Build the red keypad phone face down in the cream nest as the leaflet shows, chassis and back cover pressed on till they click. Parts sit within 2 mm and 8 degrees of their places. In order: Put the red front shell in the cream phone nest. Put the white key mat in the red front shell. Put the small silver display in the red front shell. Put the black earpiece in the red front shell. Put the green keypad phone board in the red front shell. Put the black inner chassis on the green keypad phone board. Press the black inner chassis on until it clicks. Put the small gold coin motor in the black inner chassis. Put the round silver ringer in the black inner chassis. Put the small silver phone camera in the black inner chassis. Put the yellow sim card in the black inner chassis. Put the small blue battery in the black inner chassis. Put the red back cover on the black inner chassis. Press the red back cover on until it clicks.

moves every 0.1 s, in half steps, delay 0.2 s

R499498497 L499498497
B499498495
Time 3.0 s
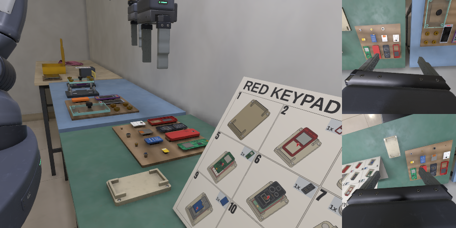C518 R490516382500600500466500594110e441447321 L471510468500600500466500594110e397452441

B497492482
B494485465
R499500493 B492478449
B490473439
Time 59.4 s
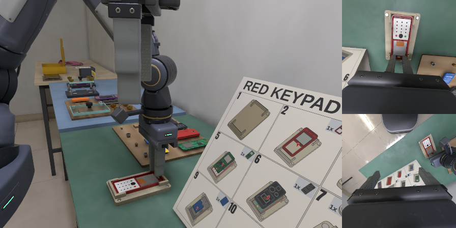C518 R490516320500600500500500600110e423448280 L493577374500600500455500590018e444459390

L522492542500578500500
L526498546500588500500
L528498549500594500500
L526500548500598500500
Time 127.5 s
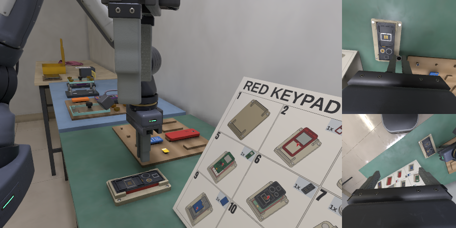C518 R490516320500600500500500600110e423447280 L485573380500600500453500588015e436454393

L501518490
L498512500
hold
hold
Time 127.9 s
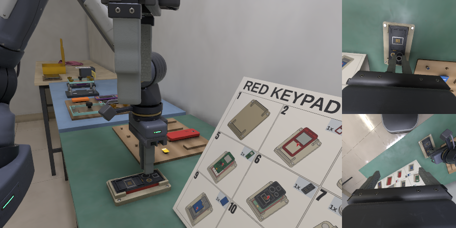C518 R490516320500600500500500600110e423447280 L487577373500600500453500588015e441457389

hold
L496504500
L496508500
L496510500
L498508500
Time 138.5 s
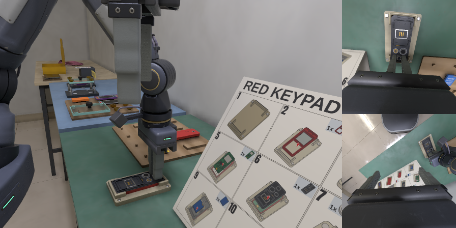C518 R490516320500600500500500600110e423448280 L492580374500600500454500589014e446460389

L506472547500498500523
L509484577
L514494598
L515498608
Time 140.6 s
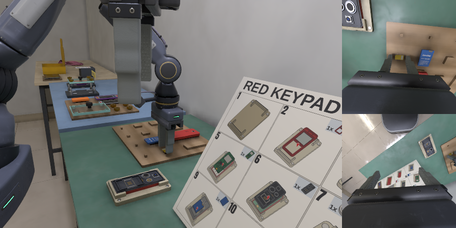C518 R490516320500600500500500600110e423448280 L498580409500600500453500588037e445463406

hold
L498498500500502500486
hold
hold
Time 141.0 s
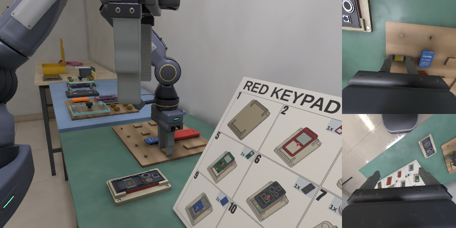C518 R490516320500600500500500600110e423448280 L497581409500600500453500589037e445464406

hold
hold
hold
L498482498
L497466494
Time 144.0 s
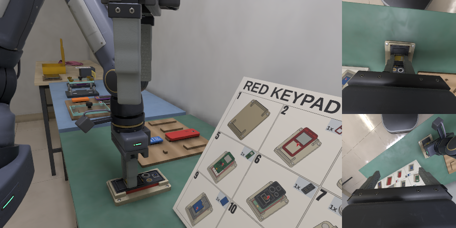C518 R490516320500600500500500600110e423448280 L478580366500600500454500589024e439455385

hold
hold
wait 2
L500482500
L500466502500506500500
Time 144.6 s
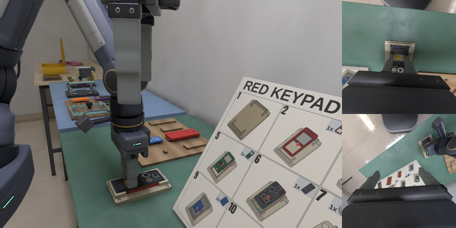C518 R490516320500600500500500600110e423448280 L478580366500600500454500589029e439455385

L501462512500522500500
L504466526500540500516
L506480543500562500500
L505492553500580500500
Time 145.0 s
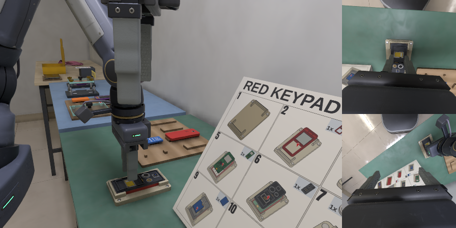C518 R490516320500600500500500600110e423448280 L478575367500600500460500591029e436453388

L507498557500590500500
L509498561500594500500
L509500563500598500500
L509500561500598500500
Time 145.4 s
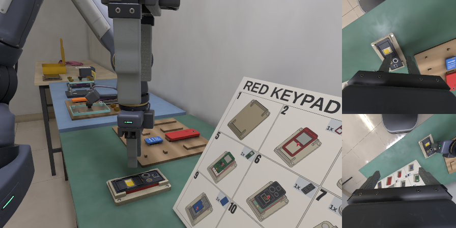C518 R490516320500600500500500600110e423448280 L480572378500600500513500599045e433454399

L509498561500596498500
L509498563502598498500
L507498561502598500500
L509498561500598500500
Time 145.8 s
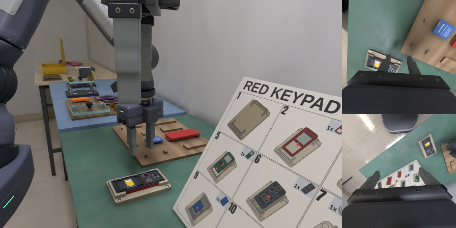C518 R490516320500600500500500600110e423448280 L482572391500600499575500566045e431456409

L509500563500598500500
L509498561500596498500
L509498559500598498500
L509498561502600500500
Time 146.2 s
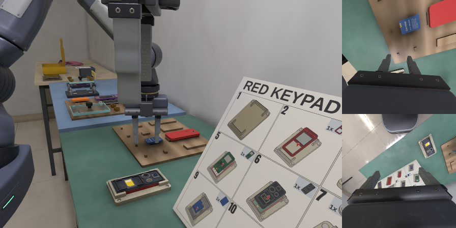C518 R490516320500600500500500600110e423448280 L484572405500600500600500500045e429459418

L507500557502590500500
L506500551500580500500
L505500541500566498500
L503502530500550498500
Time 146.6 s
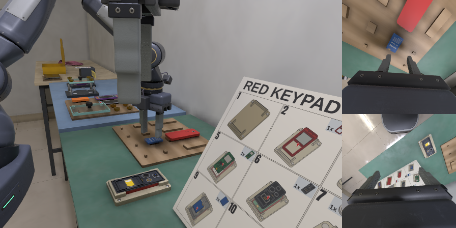C518 R490516320500600500500500600110e423448280 L487572418500600500577500436045e427462425

L503510516500528500500
L499516506502514500500
L498512500
hold
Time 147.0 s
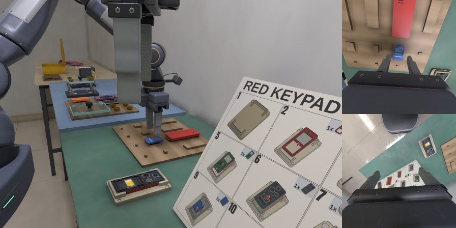C518 R490516320500600500500500600110e423448280 L488573425500600499548499412045e427465429

hold
L500506498
L500514500
L500518500500498500500
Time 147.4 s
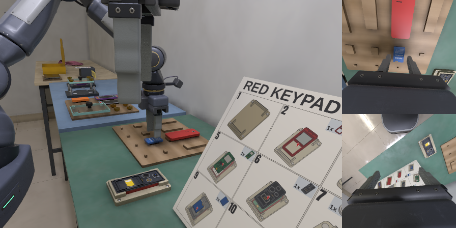C518 R490516320500600500500500600110e423448280 L488575425500600500546500411045e428466429

L498518500
L498516500
L498510500
L498504498
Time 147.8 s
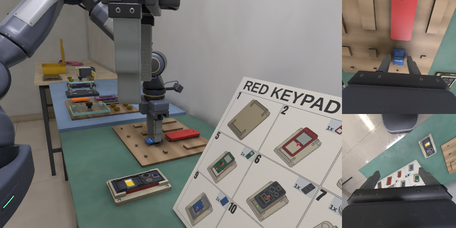C518 R490516320500600500500500600110e423448280 L488579425500600500547500411045e430468430

L498500498
hold
L498498498500500500485
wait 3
L498498500
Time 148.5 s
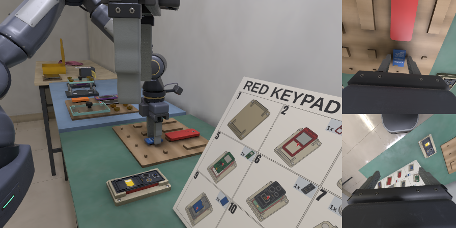C518 R490516320500600500500500600110e423448280 L488581425500600500547500411045e431468431

hold
hold
L498498498500500500497
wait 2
L498482498
L498466496500494500500
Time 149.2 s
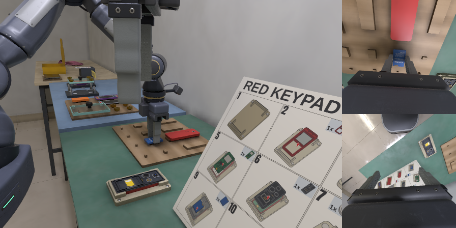C518 R490516320500600500500500600110e423448280 L488581425500600500547500411033e431468431

L497460486500478498500
L494468471500460500500
L492482457500438500500
L491492445500420500500
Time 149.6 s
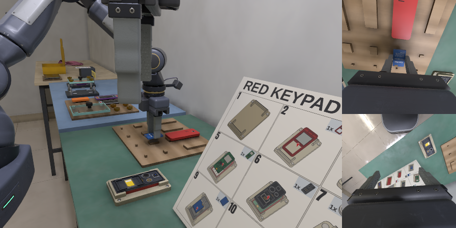C518 R490516320500600500500500600110e423448280 L488575424500600500552500415033e428466429

L487496437500408500500
L488498435500402500500
L487498437500402500500
L487498437500402500500
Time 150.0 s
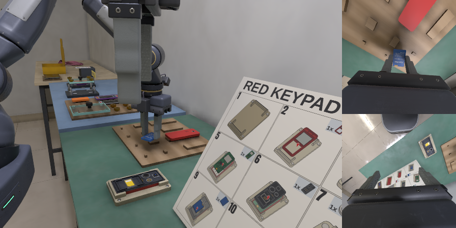C518 R490516320500600500500500600110e423448280 L486573413500600500589500455033e429461422

L487498437500404500500
L488498435498402500500
L488498435498400500500
L487500437500404500500
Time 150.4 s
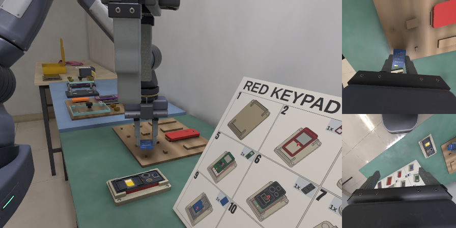C518 R490516320500600500500500600110e423448280 L484573400500600500597500524033e431458414

L490500435500402500500
L488498435500402500500
L487498437498402500500
L487498437498404500500
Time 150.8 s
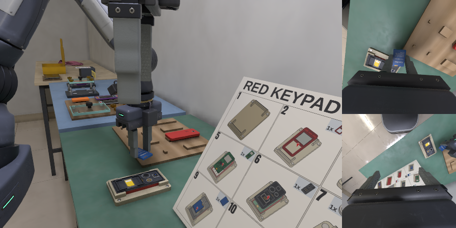C518 R490516320500600500500500600110e423448280 L482573386500600500557500582033e433456405

L489498441500408500500
L491498445500416500500
L491502459498436500500
L493506469498452500500
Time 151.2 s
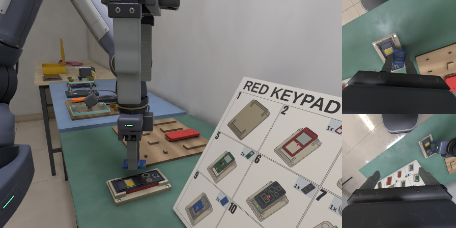C518 R490516320500600500500500600110e423448280 L479573373500600500490500600033e434453393

L495514484500472500500
L497518492500490500500
L498512498500498500500
L498504500
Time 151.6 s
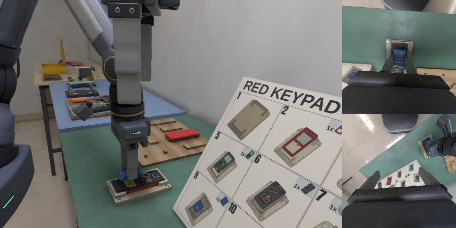C518 R490516320500600500500500600110e423448280 L478575366500600500455500589033e436453386

hold
hold
L498500500
L498504502
L498508502
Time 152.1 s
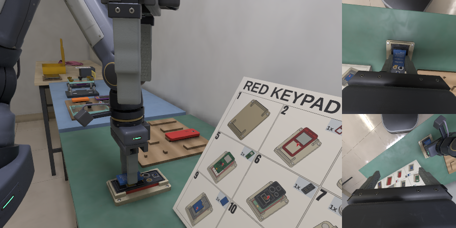C518 R490516320500600500500500600110e423448280 L478577366500600500454500589033e437454385

L498510500
L498510500
L498508500
L498506500
